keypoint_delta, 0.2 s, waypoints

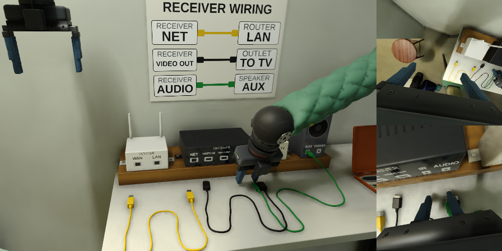R 168 390 618, -10 91 41, 97 0 24, 38. L -303 83 568, 0 100 0, 97 0 23, 110. Camera 1213, 0 36 93, 100 -1 0

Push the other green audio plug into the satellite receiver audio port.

R500504500501501501501501501 L500500500
